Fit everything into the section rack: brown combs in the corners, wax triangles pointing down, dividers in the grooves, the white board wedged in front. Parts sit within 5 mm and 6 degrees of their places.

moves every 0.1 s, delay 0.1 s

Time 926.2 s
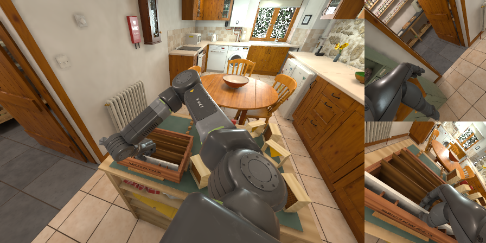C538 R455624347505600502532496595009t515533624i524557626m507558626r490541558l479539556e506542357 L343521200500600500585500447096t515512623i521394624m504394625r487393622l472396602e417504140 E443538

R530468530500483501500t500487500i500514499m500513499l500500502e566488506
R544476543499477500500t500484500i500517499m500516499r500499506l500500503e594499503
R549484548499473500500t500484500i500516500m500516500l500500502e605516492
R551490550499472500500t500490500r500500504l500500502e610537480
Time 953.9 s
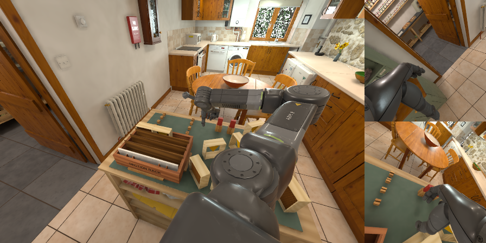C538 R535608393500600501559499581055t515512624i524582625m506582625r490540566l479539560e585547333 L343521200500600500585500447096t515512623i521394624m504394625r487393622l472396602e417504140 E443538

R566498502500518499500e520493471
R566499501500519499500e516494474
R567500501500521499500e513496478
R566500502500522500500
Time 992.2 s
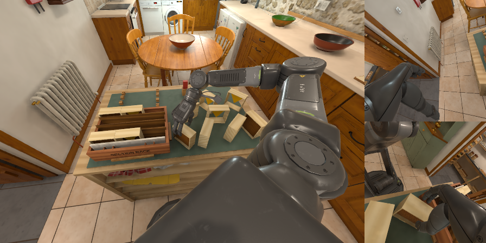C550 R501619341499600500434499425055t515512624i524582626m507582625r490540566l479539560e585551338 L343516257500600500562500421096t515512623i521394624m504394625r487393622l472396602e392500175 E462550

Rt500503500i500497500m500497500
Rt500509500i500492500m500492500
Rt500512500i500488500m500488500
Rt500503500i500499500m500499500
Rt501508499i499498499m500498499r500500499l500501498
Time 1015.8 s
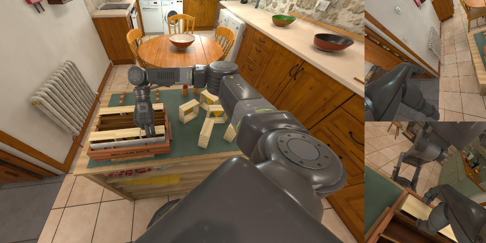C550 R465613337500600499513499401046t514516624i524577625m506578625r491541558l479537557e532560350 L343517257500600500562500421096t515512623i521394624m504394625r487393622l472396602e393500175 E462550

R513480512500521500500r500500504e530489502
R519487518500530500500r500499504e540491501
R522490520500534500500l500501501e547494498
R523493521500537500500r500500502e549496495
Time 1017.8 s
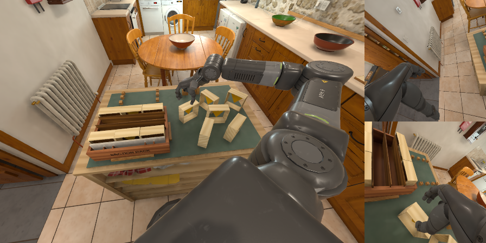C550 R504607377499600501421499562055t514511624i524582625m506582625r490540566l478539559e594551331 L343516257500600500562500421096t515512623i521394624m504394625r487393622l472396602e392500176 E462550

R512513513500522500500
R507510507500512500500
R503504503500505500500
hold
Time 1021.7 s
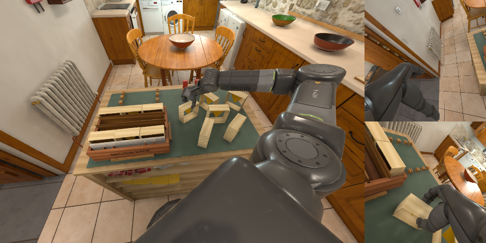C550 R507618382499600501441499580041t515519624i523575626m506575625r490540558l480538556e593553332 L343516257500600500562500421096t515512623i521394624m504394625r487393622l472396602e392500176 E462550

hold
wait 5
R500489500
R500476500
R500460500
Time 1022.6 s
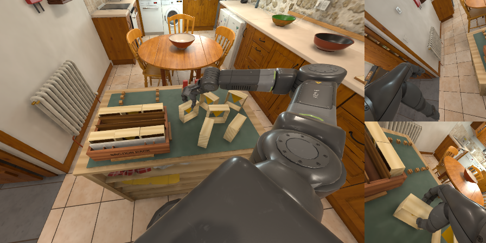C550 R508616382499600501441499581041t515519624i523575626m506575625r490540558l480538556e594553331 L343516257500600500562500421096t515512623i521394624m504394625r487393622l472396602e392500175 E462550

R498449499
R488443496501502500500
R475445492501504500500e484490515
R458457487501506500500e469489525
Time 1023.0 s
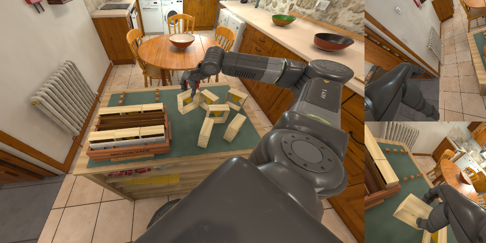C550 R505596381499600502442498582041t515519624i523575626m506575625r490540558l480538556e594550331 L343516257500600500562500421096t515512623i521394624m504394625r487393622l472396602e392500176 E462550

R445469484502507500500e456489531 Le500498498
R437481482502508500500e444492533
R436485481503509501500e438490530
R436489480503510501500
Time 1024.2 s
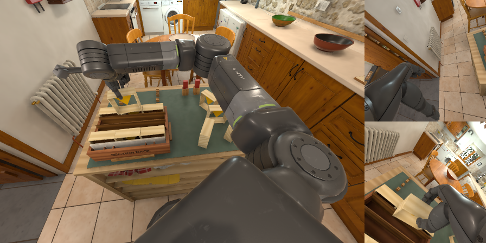C550 R431582359499599512475488596041t515519624i523575626m506575625r490540558l480538557e519541348 L343517257500600500562500421096t515512623i521394624m504394625r487393622l472396602e393499175 E462550

R445507482502508502500e437502470
R459510486502506501500
R472512490501504501500
R488508496
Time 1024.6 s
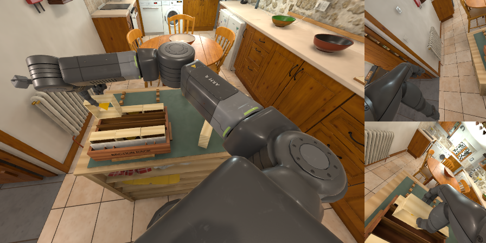C550 R411586352499599515486485598041t515519624i523575626m506575625r490540558l480538557e495542338 L343517257500600500562500421096t515512623i521394624m504394625r487393622l472396602e393500176 E462550

R497502499
hold
hold
hold
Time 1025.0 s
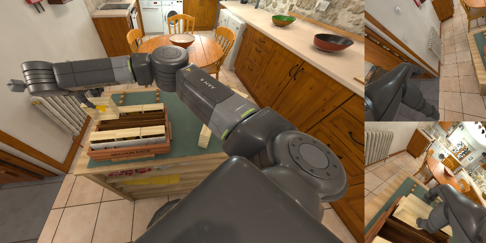C550 R408587352498599515487485598041t515519624i523575626m506575625r490540558l480538557e491544335 L343517257500600500562500421096t515512623i521394624m504394625r487393622l472396602e393499175 E462550

hold
hold
R503498500
hold
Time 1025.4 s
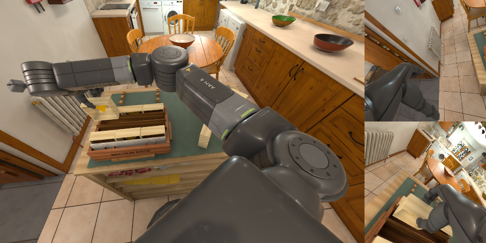C550 R408587352498599515487485598041t515519624i523575626m506575625r490540558l480538557e491544335 L343517257500600500562500421096t515512623i521394624m504394625r487393622l472396602e393500176 E462550

hold
hold
hold
R500506500
R500512501
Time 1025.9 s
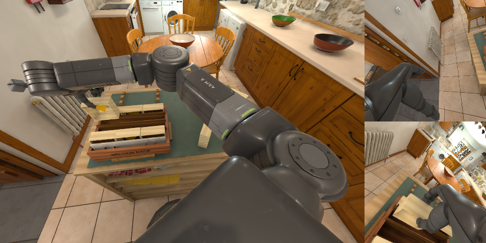C550 R409587352498599515487485598041t515519624i523575626m506575625r490540558l480538557e491544335 L343517257500600500562500421096t515512623i521394624m504394625r487393622l472396602e393500175 E462550

R500514501
R501511501
R502509501
R502508500
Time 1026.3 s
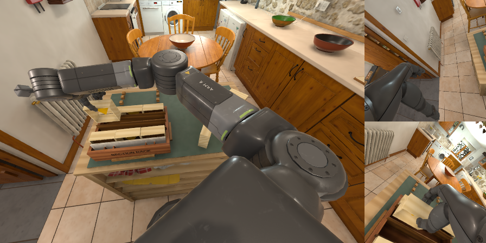C550 R408593352498599515487485598041t515519624i523575626m506575625r490540558l480538557e491547335 L343517257500600500562500421096t515512623i521394624m504394625r487393622l472396602e393500175 E462550

R502506498
R502504495
R502503496
R502504498
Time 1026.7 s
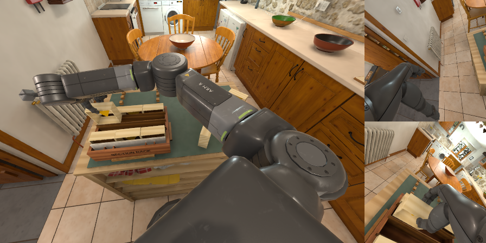C550 R408595351498599515487485598041t515519624i523575626m506575625r490540558l480538557e491549335 L343517257500600500562500421096t515512623i521394624m504394625r487393622l472396602e393500175 E462550

hold
hold
hold
hold
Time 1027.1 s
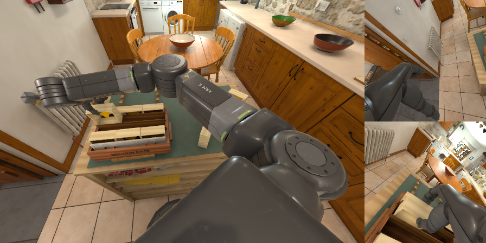C550 R408596351498599515486485598041t515519624i523575626m506575625r490540558l480538557e491549335 L343517257500600500562500421096t515512623i521394624m504394625r487393622l472396602e393500175 E462550

hold
R502503505496500501500
R502507509492500501500
R502511512490500501500
R500512510490500500500
R499514507
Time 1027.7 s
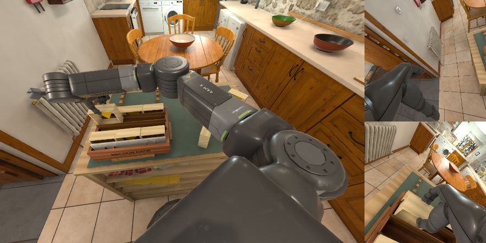C550 R408599354498600507486493599041t515519624i523575626m506575625r490540558l480538557e493551336 L343517257500600500562500421096t515512623i521394624m504394625r487393622l472396602e393500175 E462550

R499516502497500500500
R499518499e496507497
R500518499
R500518499
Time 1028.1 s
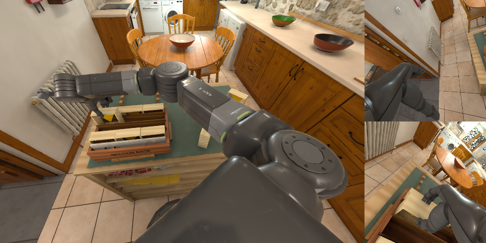C550 R408606355498600500487499599041t515519624i523575626m506575625r490540558l480538557e492555335 L343517257500600500562500421096t515512623i521394624m504394625r487393622l472396602e393500175 E462550

R501518499
R501514500
R502510500
R502504500
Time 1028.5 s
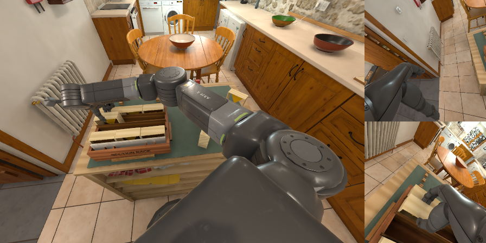C550 R407614355498600500487499599041t515519624i523575626m506575625r490540558l480538557e491559335 L343517257500600500562500421096t515512623i521394624m504394625r487393622l472396602e393500175 E462550

hold
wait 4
R502499501
hold
hold
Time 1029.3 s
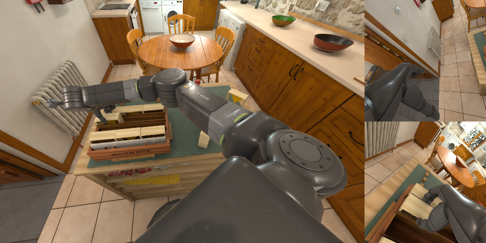C550 R407615355498600501486499599041t515518624i523574626m506574625r490540558l480538557e491559335 L343517257500600500562500421096t515512623i521394624m504394625r487393622l472396602e393500175 E462550

hold
Rt501509499i500496500m500496499l500499501
R502500500t500501500i500500501m500499500l500500501
R502499500t500499500i500501500m500501500l500501500
R502497500t500499500i500502500m500502500l500501500
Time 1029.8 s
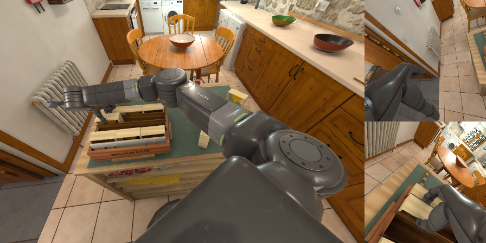C550 R407615355498600501486499599043t515516625i523574626m506575625r490540558l479537557e492559335 L343517257500600500562500421096t515512623i521394624m504394625r487393622l472396602e393500176 E462550

R504486501t500499500i500503500m500503500
R509474503t500498500i500504500m500503500l501500500
R527469507t500495500i500507500m500506500r500500502l501500501e525482518
R547473510t500496500i500505500
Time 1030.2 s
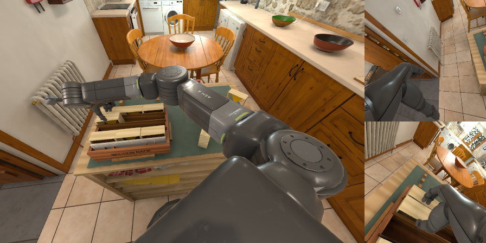C550 R409610356498600501487499599047t515515625i523577626m507578625r490540558l479538557e493557336 L343517257501600500562500421096t515512623i521394624m504394625r487393622l472396602e393500175 E462550

R563479513500499500500t500498500m500503500r500501504l500501502
R568485513r500500504
R570490510500498500500r500499503e567494521
R571493507500497499500r500499503l500501501e568495515
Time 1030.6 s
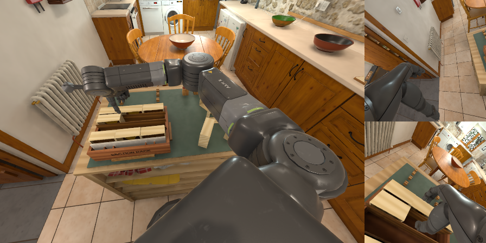C550 R433601361497600501485498599056t515511625i523582626m507582625r490540563l479538559e521552349 L343516257500600500562500421096t515512623i521394624m504394625r487393622l472396602e393499175 E462550

R570495503499494499500e571495509
R571496501499493499500e577497503
R572497497500490500500r500501501e578497495
R572499494500488500500
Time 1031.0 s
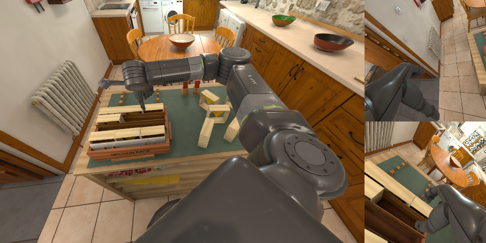C550 R461599363498600501478498597056t515511625i523582626m507582625r490539565l479539560e551550351 L343517257501600500562500421096t515512623i521394624m504394625r487393622l472396602e393500175 E462550

R571501491499484499500
R570502488499481499500
R569504485500478499500
R568505482500475499500
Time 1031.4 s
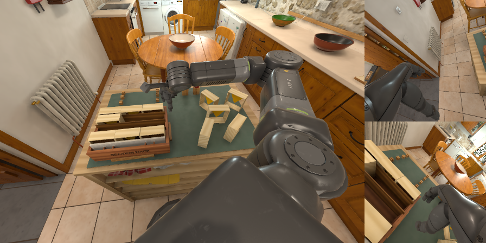C550 R489599359498600501456498590056t515511625i523582626m507582625r490540566l479539560e584551338 L343516257500600500562500421096t515512623i521394624m504394625r487393622l472396602e392500175 E462550

R566507479500471499500
R562509478500468499500
R555512478500468499500e549495430
R548514480500469500500e534496439
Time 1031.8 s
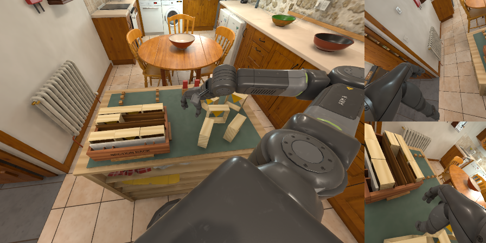C550 R511602352499600501427499569056t515511625i523582626m507582625r490540566l479539560e606549318 L343516257500600500562500421096t515512623i521394624m504394625r487393622l472396602e392500176 E462550

R536517484500474500500
R526519490500481500500
R514516495500489499500
R505508499500495499500
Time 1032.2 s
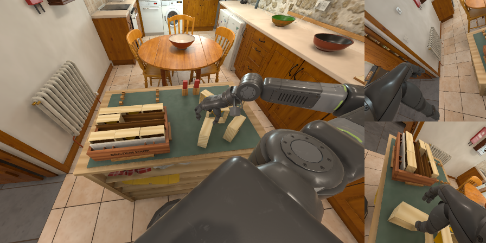C550 R528610345498600501407498538056t515511625i523582626m507582625r490540566l479539560e616548298 L343516257500600500562500421096t515512623i521394624m504394625r487393622l472396602e392500176 E462550

hold
hold
hold
hold
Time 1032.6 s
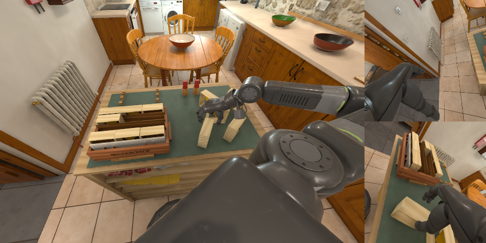C550 R528611345499600501406499535056t515511625i523582626m507582625r490540566l479539560e617548298 L343516257500600500562500421096t515512623i521394624m504394625r487393622l472396602e392500176 E462550

hold
R498500500
R497501500
hold
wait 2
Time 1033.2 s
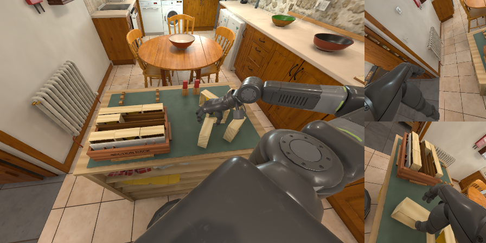C550 R528612344499600501406499535056t515511625i523582626m507582625r490540566l479539560e616548299 L343516257500600500562500421096t515512623i521394624m504394625r487393622l472396602e392500176 E462550

R500505501
R500511501
R500514501
R500514500
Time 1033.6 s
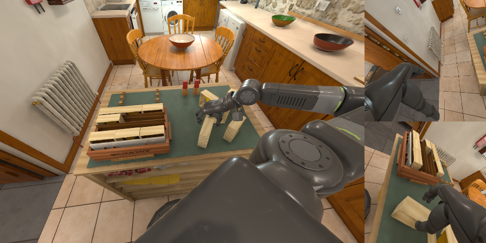C550 R528615345499600501406499535056t515511625i523582626m507582625r490540566l479539560e616547300 L343516257500600500562500421096t515512623i521394624m504394625r487393622l472396602e392500176 E462550

R500512500
R499508501
R499504501
hold
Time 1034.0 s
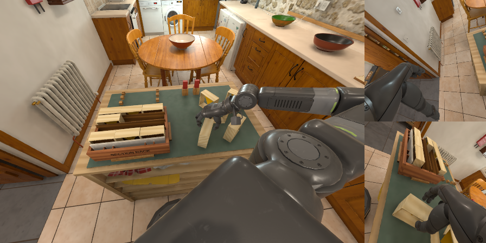C550 R528619345499600501406499535056t515511625i523582626m507582625r490540566l479539560e615547301 L343516257500600500562500421096t515512623i521394624m504394625r487393622l472396602e392500176 E462550

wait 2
Rt500505500i500495500m500494500
Rt500511500i500490500m500489500
Rt500512500i500488500m500488500
Rt500502499i500498499m500499499
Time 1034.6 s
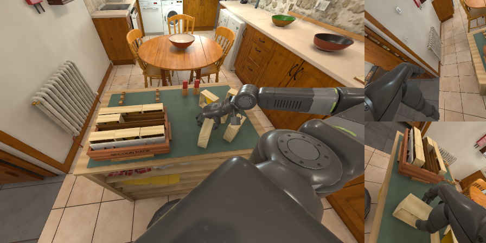C550 R528619345499600501406499535043t515517625i524575626m507575626r490540566l479539560e615547301 L343516257500600500562500421096t515512623i521394624m504394625r487393622l472396602e392500176 E462550

Rt501508498i500498498m500498498r500500499l500500498
Rt501516497i499495499m499495498r500500497
Rt501517497i499493499m499493498l501500497
Rt501517497i499491499m500491498r500500497
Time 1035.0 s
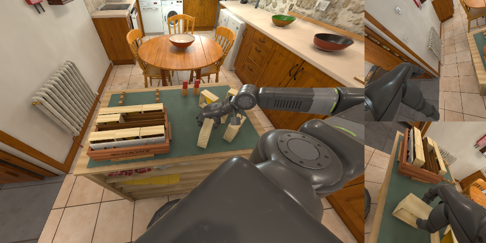C550 R528619345499600501406499535042t515518624i524575625m506575625r490540564l478539558e615547301 L343516257500600500562500421096t515512623i521394624m504394625r487393622l472396602e392500176 E462550

Ri499490498m500490498r500500497l501501498
Rr500500497l500500498
Rt501517497r500500497l500500498
hold
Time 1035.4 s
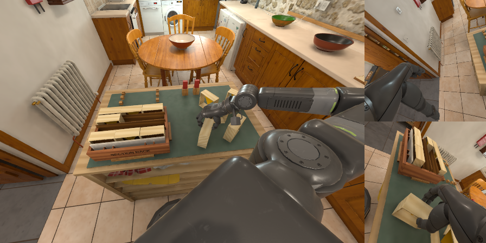C550 R528619345499600501406499535041t515518624i523574625m506574625r490540561l479540555e615547301 L343516257500600500562500421096t515512623i521394624m504394625r487393622l472396602e392500176 E462550

Rr500501497l500501498
Rl501499502
Rl501499502
hold
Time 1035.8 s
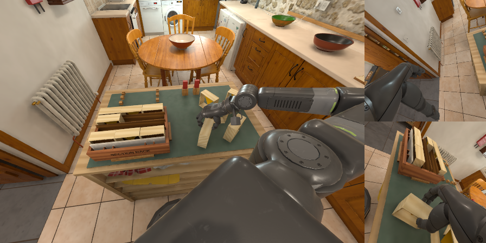C550 R528619345499600501406499535041t515518624i523574625m506574625r491541558l479539555e615547301 L343516257500600500562500421096t515512623i521394624m504394625r487393622l472396602e392500176 E462550

Rl501499501
hold
Rl501499501
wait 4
R500490500
R499479500
R494464501
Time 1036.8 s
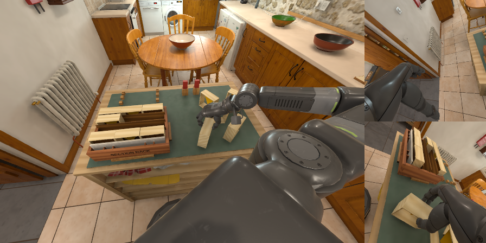C550 R528617344499600501406499535041t515518624i523574625m506574625r491541557l480538556e616547300 L343516257500600500562500421096t515512623i521394624m504394625r487393622l472396602e392500176 E462550

R488455502e498506503
R474450504500502500500
R460453506500504500500
R447460507500506501500
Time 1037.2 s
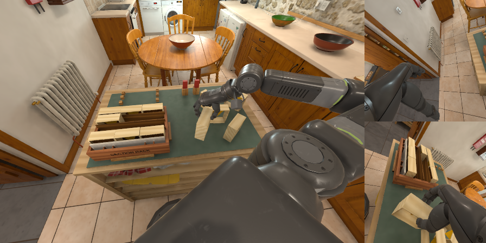C550 R519597346499600501407499538041t515518624i523574625m506574625r491541557l480538556e613549307 L343516257500600500562500421096t515512623i521394624m504394625r487393622l472396602e392500176 E462550

R441468508501509501500
R438475509502513501500
R436480508502516501500
R435485508502519502500e434497558
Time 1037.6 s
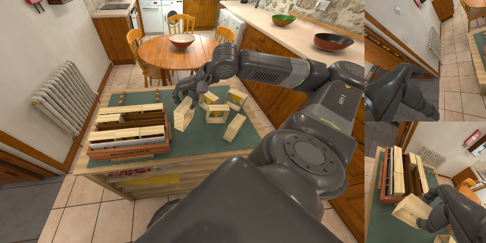C550 R495586348499600503415497552041t515518624i523574625m506574625r491541557l480538556e595549330 L343516257500600500562500421096t515512623i521394624m504394625r487393622l472396602e392500175 E462550

R434488508502521502500e426494552
R434491508503524503500e419492543
R434494507503526503500e413492534
R434497507504529503500
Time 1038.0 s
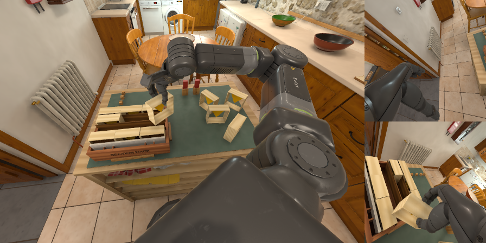C550 R472582351497600506432493573041t515518624i523574625m506574625r491541557l480538556e572547345 L343516257500600500562500421096t515512623i521394624m504394625r487393622l472396602e392500175 E462550

R435500507504530502500
R438504506504530503500
R444507505504529503500
R458511504503524502500
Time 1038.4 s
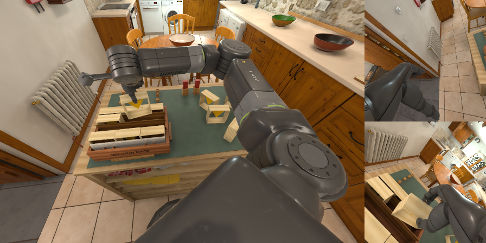C550 R444583355497599513471487595041t515518624i523574625m506574625r491541557l480538556e527546350 L343517257500600500562500421096t515512623i521394624m504394625r487393622l472396602e393500175 E462550

R473512503502517501500
R488509502501509501500
Re493499498
hold
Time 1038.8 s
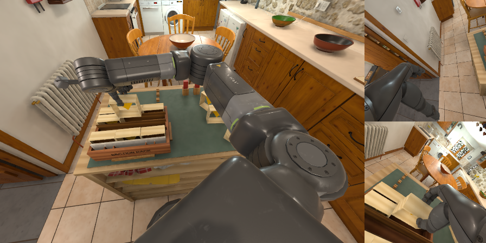C550 R436587355499599515487485598041t515518624i523574625m506574625r491541557l480538556e516547348 L343517257500600500562500421096t515512623i521394624m504394625r487393622l472396602e393500175 E462550

hold
hold
hold
hold
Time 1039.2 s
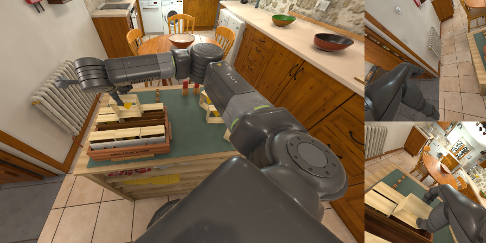C550 R436587355498599515487485598041t515518624i523574625m506574625r491541557l480538556e516546348 L343516257500600500562500421096t515512623i521394624m504394625r487393622l472396602e393499176 E462550

R502498500
R503498500
hold
hold
